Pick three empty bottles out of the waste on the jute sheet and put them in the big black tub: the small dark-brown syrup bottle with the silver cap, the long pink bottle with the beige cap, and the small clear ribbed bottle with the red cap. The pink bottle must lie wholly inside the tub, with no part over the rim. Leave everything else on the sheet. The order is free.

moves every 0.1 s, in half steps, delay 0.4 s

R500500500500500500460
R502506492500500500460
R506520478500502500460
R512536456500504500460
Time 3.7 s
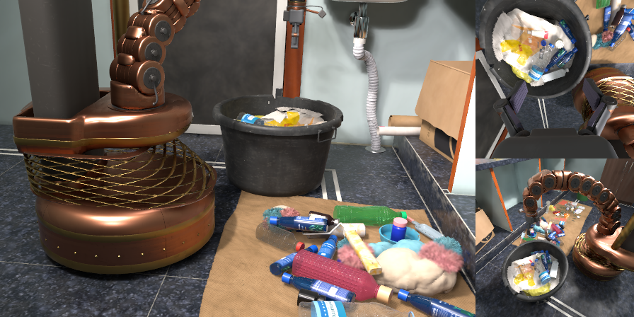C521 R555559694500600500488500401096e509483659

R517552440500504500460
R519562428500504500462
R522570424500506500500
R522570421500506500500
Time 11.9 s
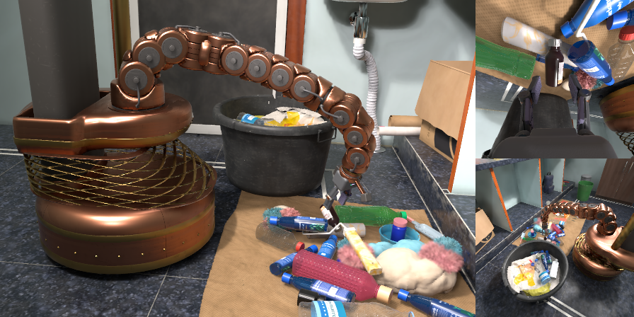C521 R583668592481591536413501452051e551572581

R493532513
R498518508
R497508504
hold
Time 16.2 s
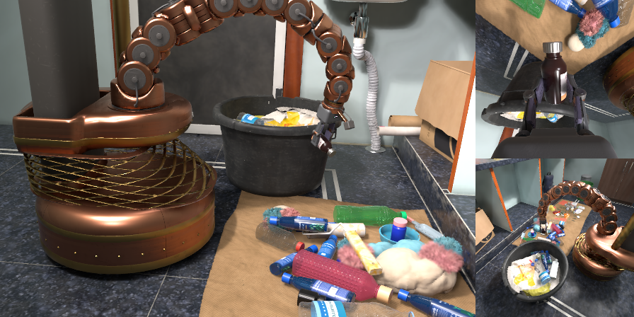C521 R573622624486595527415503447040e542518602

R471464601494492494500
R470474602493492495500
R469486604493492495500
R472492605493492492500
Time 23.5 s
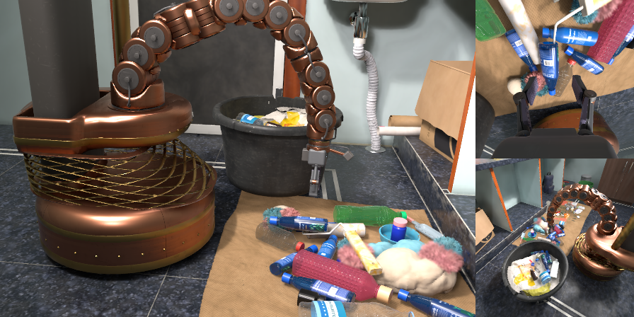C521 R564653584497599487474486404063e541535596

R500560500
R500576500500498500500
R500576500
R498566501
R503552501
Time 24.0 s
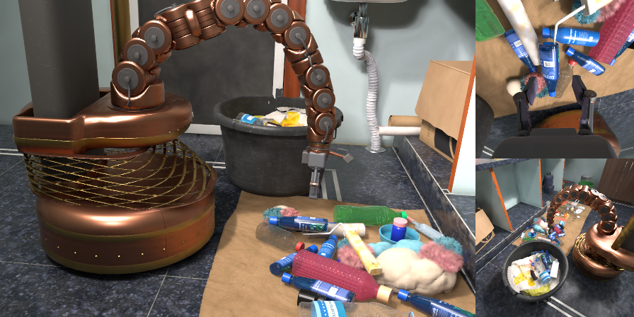C521 R564656584497599487474486404063e542539596

R501550502
R500544500
R499536498
R500524500
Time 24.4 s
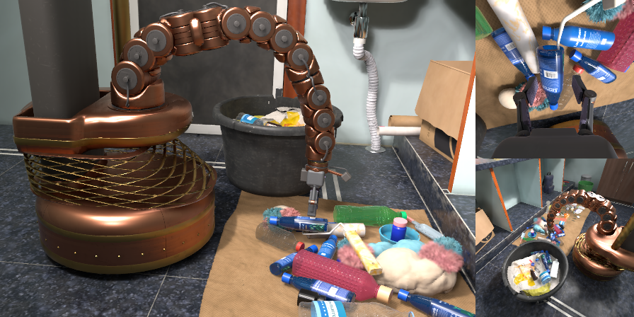C521 R564671584496599487475486404063e545553595

R498512501
hold
hold
R500500500500500500485
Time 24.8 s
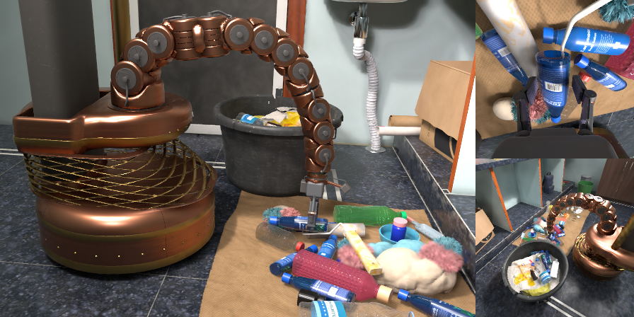C521 R564681584496599487475486404063e545562593

hold
hold
hold
hold
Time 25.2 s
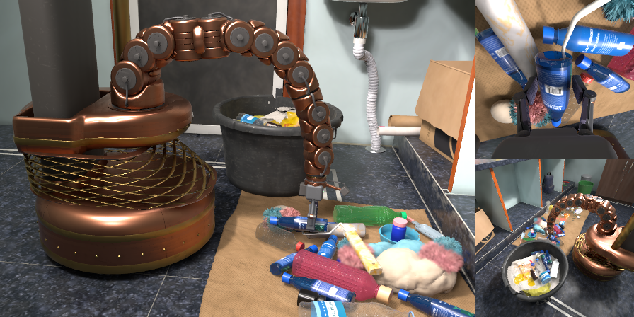C521 R564682584497599487475486404063e545563593

hold
hold
hold
R503498501500498500500
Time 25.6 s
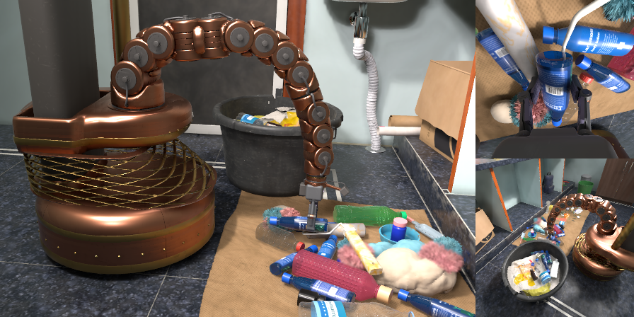C521 R564682584497599487475486404052e545563593

R507494505499488503500
R515488506499480503500
R525488504501480502500
R532490500501484502500
R533498498501488502500
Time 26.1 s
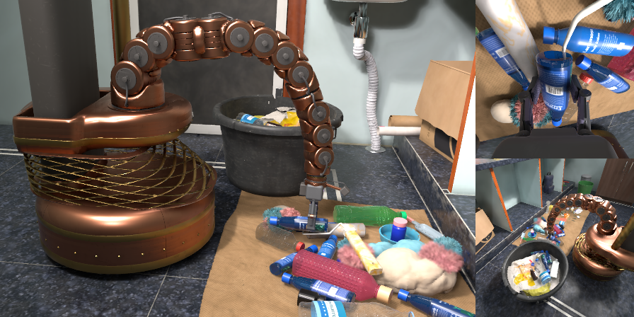C521 R564682584496599487476486404051e545563593

R528502496500492500500
R523508496
R514510497
hold
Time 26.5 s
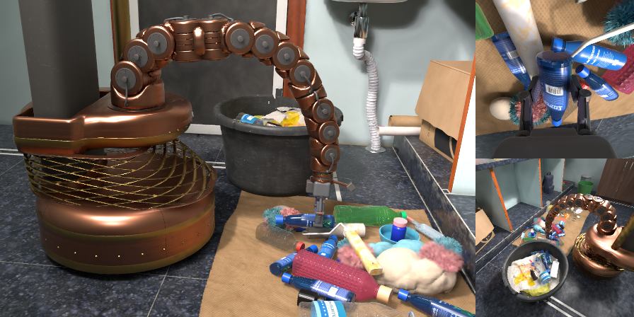C521 R570680585496599486490486401051e546562594

hold
hold
R498502501499500503512
hold
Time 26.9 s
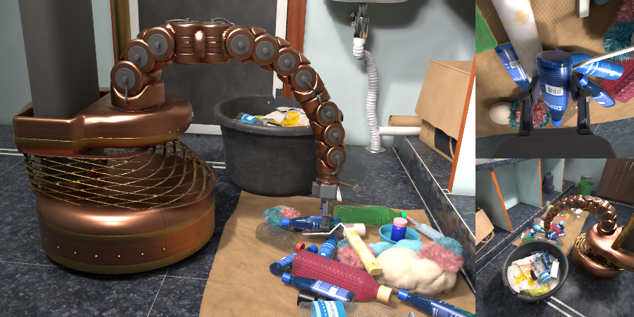C521 R574681585497599486492486401051e548566592

R500500500500500500500
hold
hold
hold
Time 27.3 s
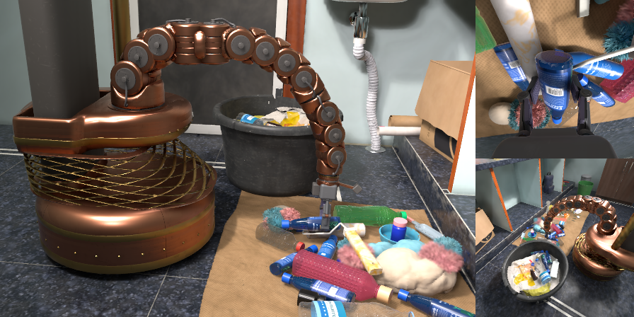C521 R574682585496599486492486401053e548566592

R500496500
R500478500
R499456498500500500514
R498442485500502500500
R497440465502506499500
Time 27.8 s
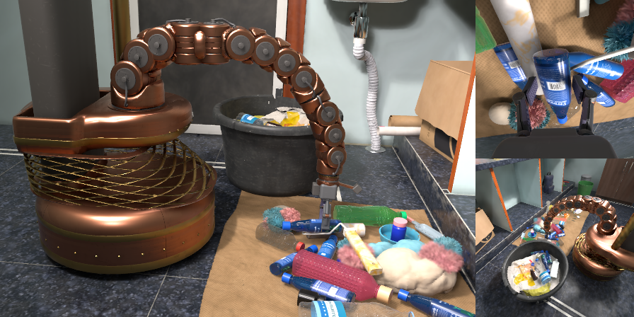C521 R574682585496599486492486401064e548566592

R494454432504516500500
R490468405506526499500
R487478390508532498500
R485480387507532496500
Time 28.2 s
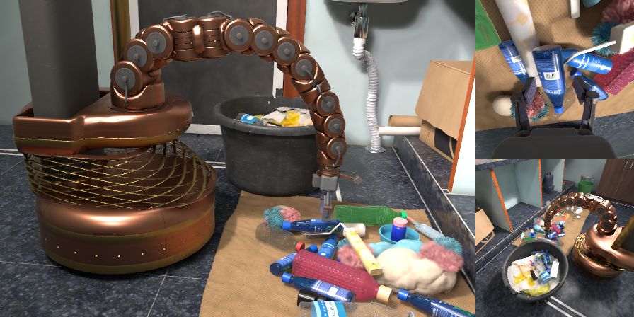C521 R573672583497599486492486401071e547558592

R486480389507532496500
R488480388507532496500
R487480390507532496500
R487482398505530497500
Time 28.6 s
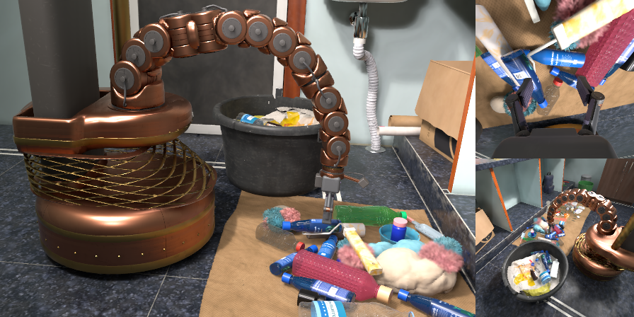C521 R572666566497600491476490403078e545550577

R491484418503522498500
R496490443503516496500
R498494471
hold
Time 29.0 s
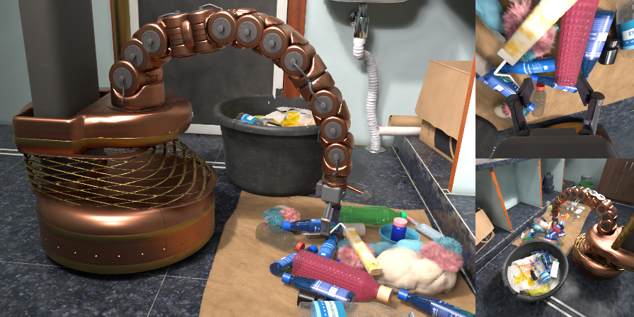C521 R568661540498600498451498413078e540547555

R500500500
hold
hold
R500514500
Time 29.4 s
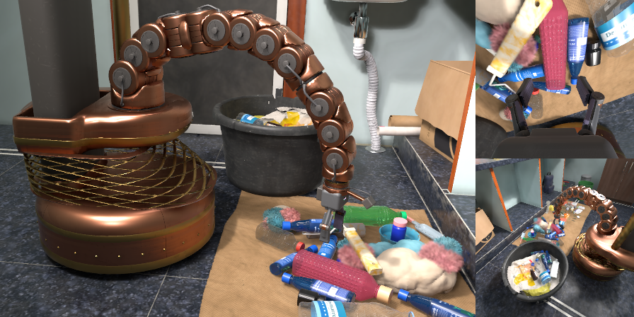C521 R567659530500600500443500418078e537547545

R500536500
R500560500
R500576500
R502574499
R502564499
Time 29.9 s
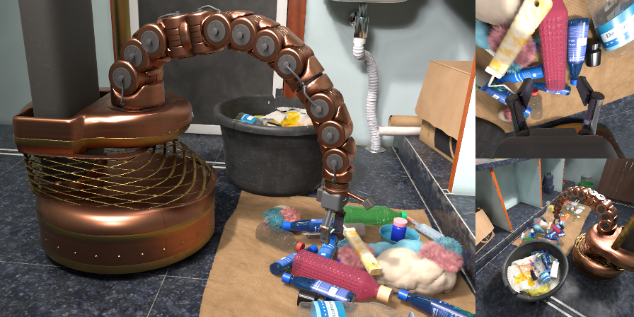C521 R567661530500600500443500418078e537548545

R502550499499502498500
R498550501
R500544500
R503536498
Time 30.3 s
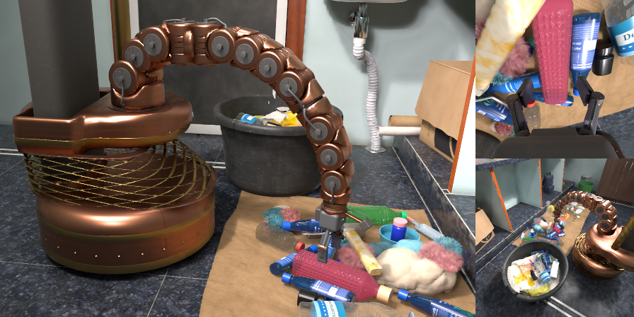C521 R567676529500600500443500418078e538561545

R500524500
R498512501
hold
R500500500500500500484
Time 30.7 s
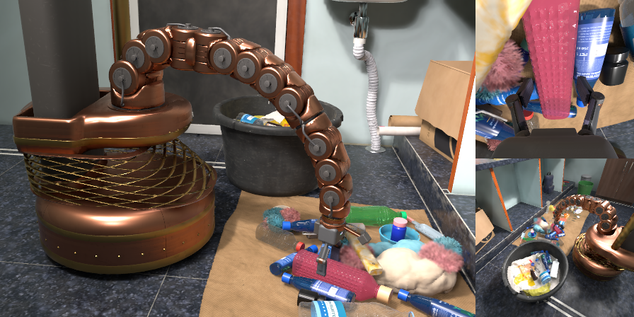C521 R567686529500600500443500418078e539572545

hold
hold
hold
hold
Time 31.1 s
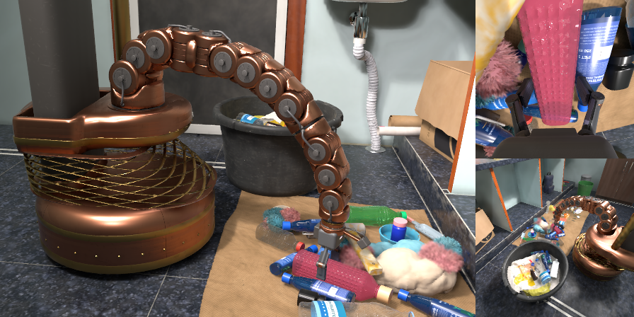C521 R567688529500600500443500418078e538575545

hold
hold
hold
R502498499501500502500
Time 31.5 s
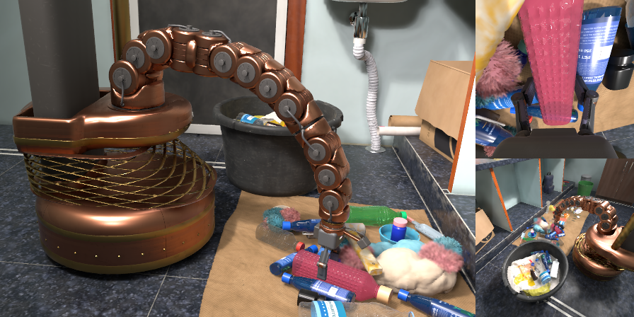C521 R567688529500600500443500418067e538575545

R504488495506500510500
R506478494512500518500
R503468498516500521500
R492466507513500520500
R471472518508500514500e506478506
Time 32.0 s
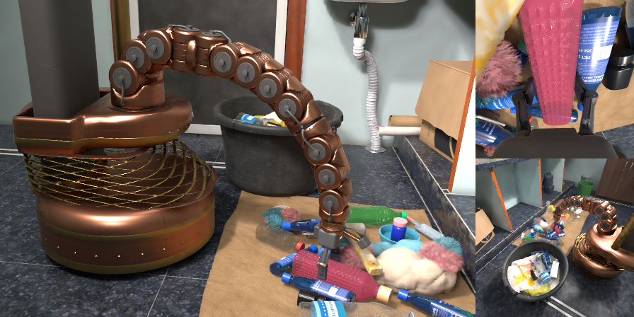C521 R567688529499600500443500418065e539575545

R457478529503500505500
R444480540
R443474541
R443470541
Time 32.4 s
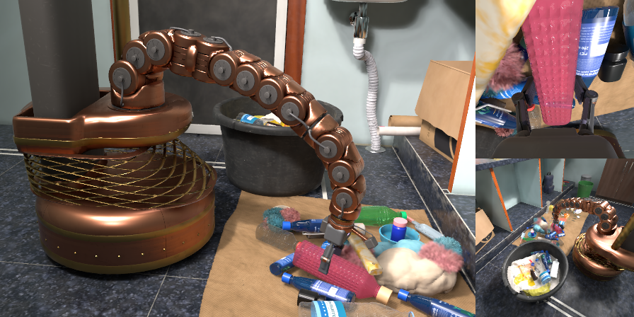C521 R568683529488599508443500418065e540576543

R447460536500500500500
R460442527497500495500
R476426518493500488500
R485422511490500487500
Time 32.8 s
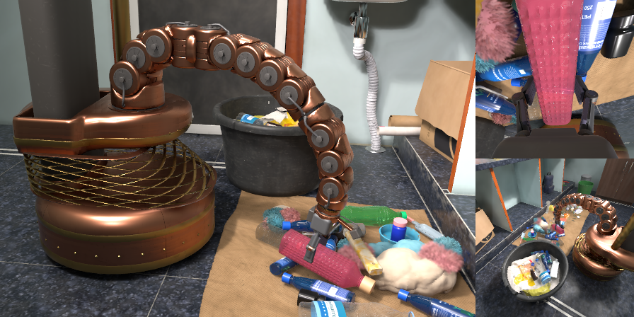C521 R557678537485598510443500418065e539565545

R488432507491500489500
R493456504494500494500
R500480500498500497500
hold
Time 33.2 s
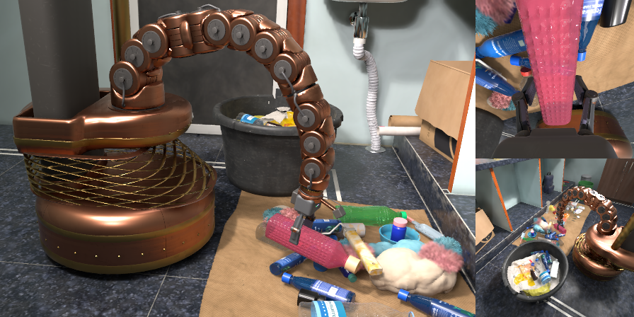C521 R548667543490599507443500418065e534548547

hold
hold
R497482520
R494464542500502500500
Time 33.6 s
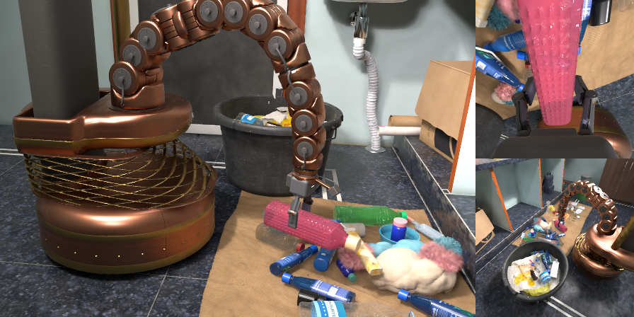C521 R547657544495600503443500418065e530537550

R490446565500504500500
R489434575
R485430584501504502500
R488428585501504502500
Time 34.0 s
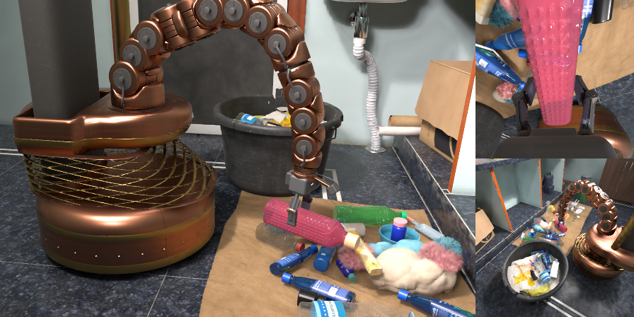C521 R546655547495600503443500418065e530536550

R484430587503504501500
R486428586503504501500
R487428587503504501500
R487428587501506502500
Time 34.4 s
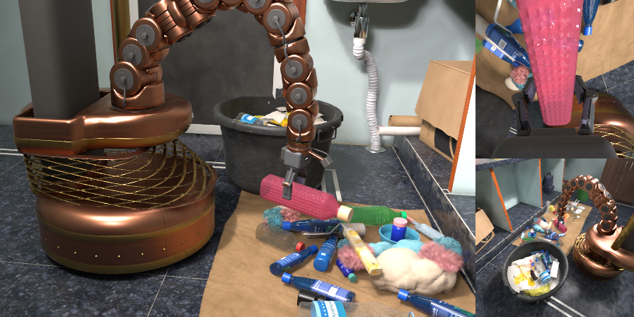C521 R544641562496600502440499420065e529523564

R485430588
R486430590503504501500
R485436593503504501500
R485442596503504501500
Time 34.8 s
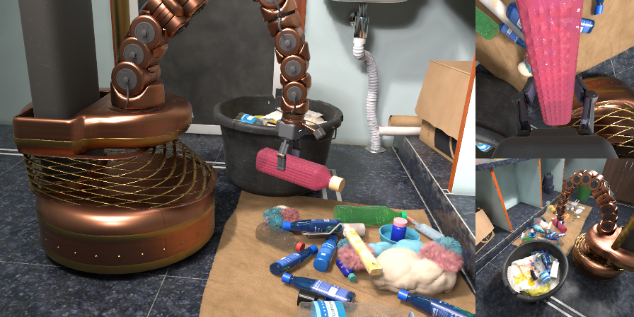C521 R541627580496600503438500422065e524509580

R484448598501504502500
R481454602501506502500
R483460605
R482466608502504499500
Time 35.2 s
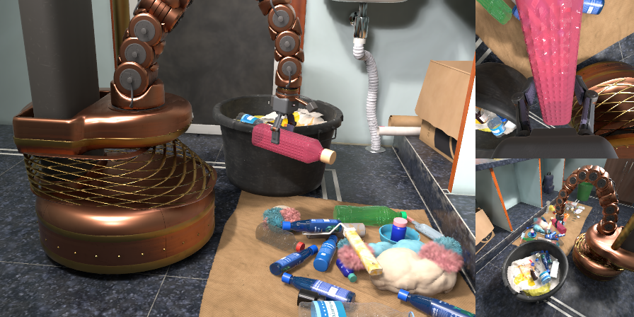C521 R538613599496600503435500424065e517496597

R481474609503504501500
R479482610503504501500
R481488609503504501500
R482492611503504501500
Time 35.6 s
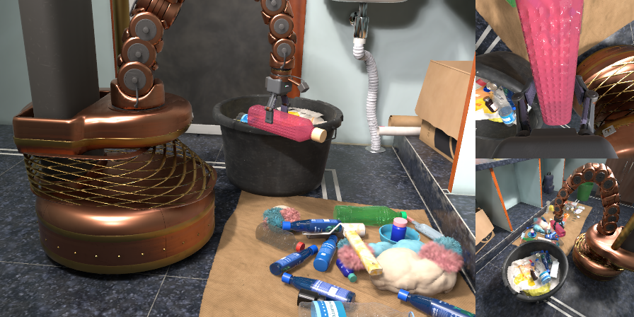C521 R534604620496600502433499426065e509489615

R483498613503504501500
R481504614500504500500
R480510612500504500500
R480516612503504501500
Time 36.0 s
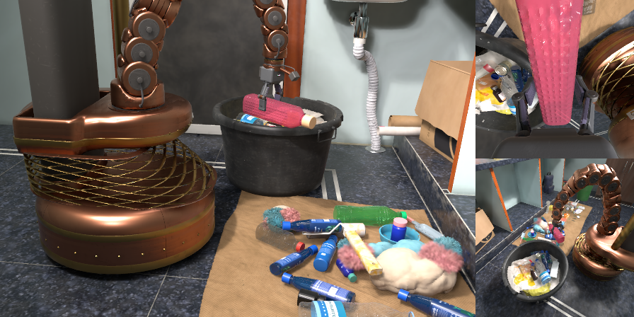C521 R530601642496600503430499428065e502486633

R483524610504504500500
R483534605503506498500
R483554597
R484566587503504501500
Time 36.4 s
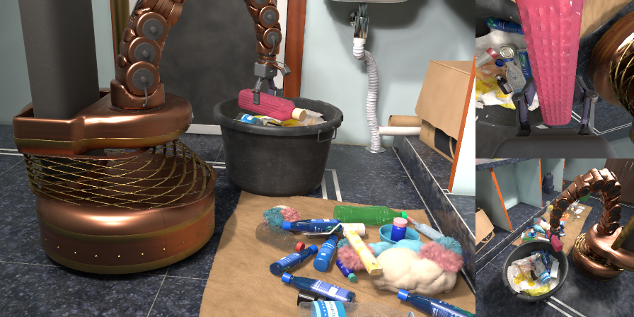C521 R526602662496600502429498430065e495490651

R487572567503504501500
R491574546
R497568531
R497566520
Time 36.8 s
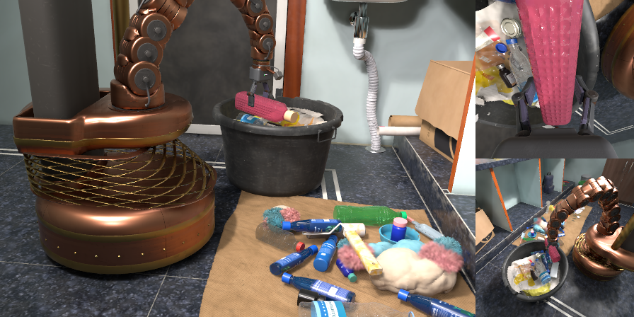C521 R523611686497600502426499433065e492498666

R499554510
R499544503
R500524500
hold
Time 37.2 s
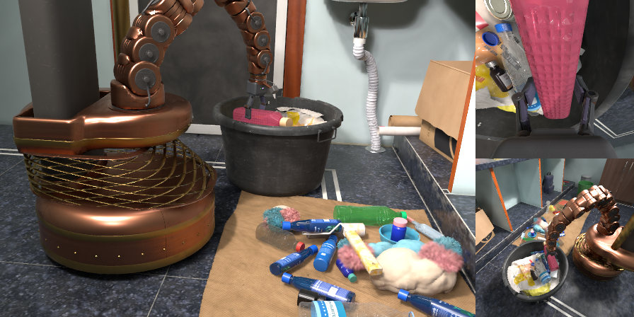C521 R521626694497600503425499434065e494512675

R500502500499502498500
hold
hold
hold
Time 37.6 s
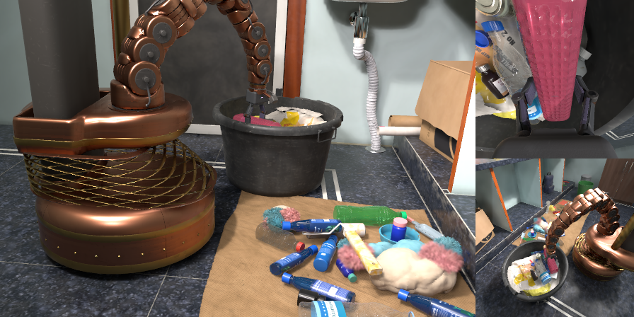C521 R521633695496600504425500433066e497519676

R500500500500500500500
hold
hold
hold
R500500500500500500500
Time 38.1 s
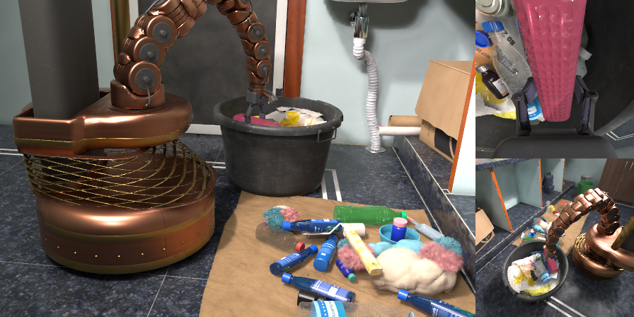C521 R521633695496600504425500434065e497519676

hold
hold
hold
R500500500500500500512
hold
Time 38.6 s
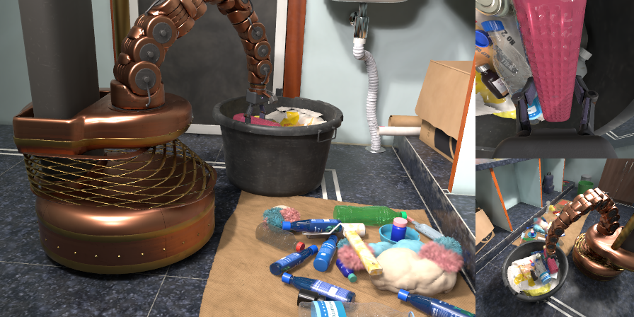C521 R521633695496600505426500433065e497519676

hold
hold
R500494500
R501478497497502499500
R503456494
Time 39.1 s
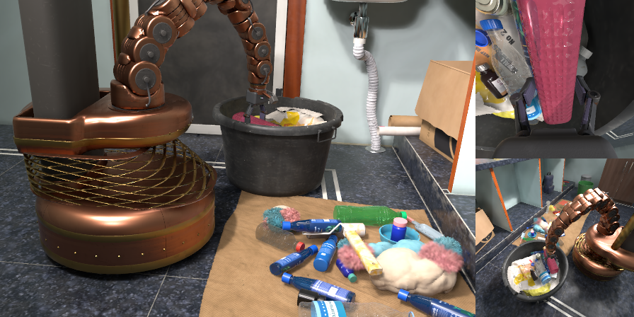C521 R521633695496600505426500433070e498519676

R506430483499502498500
R508418466
R513424440501498497500
R517442415501496497464
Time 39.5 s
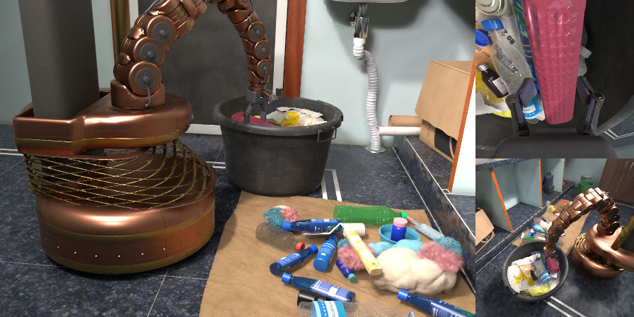C521 R521631695496600504425500434078e497517676

R520464395501496497500
R521480390503498496500
R521494385500498496500
R521496385500496496500
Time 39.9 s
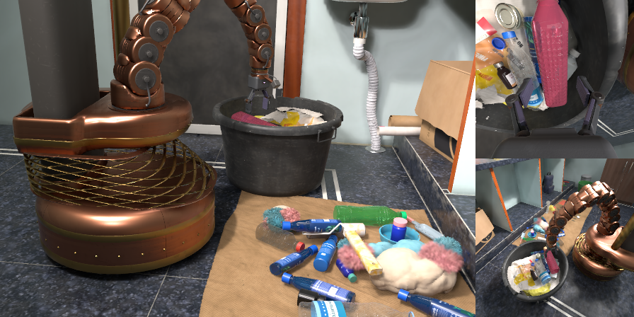C521 R523616688498600505425502434078e493504669

R520502384500496496500
R521508385500496496500
R521514385500498496500
R522520387500498496500
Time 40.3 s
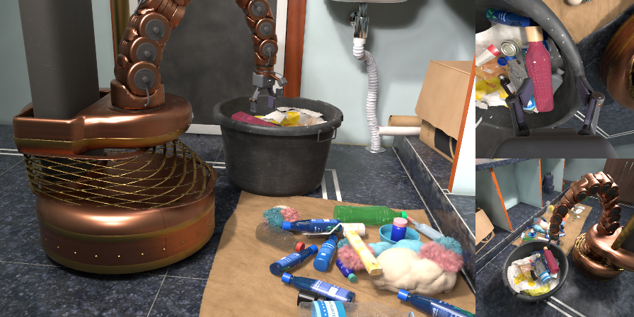C521 R527611666500600507427505432078e498495652

R523526389502496495500
R521532390502496495500
R518538392500498496500
R520544393500498496500
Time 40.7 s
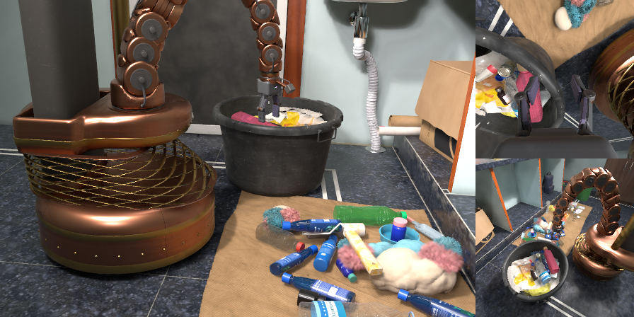C521 R530612645503600508428508431060e506494632

R520550395500496496500
R518556396500496496500
R519558398502498495500
R518560401502498495500
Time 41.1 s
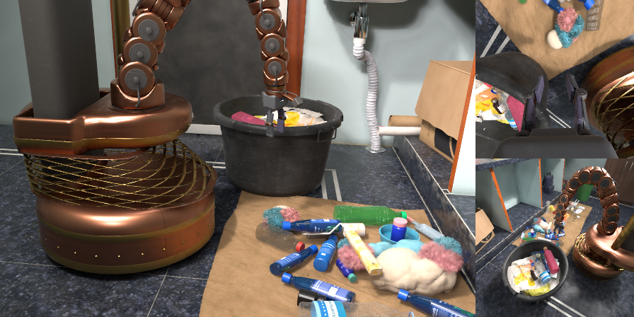C521 R535617623506599511430512429042e514498609

R514562403500496496500
R516560402500496496500
R518562401502498495500
R519562402502498495500
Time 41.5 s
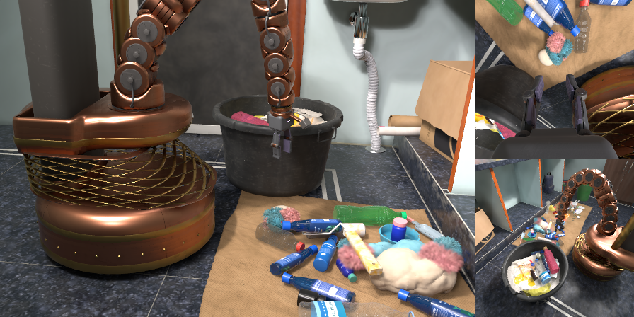C521 R539629599509599513433515428042e520508586

R516568409500498496500
R514572422500498496500
R508568445
R502558471
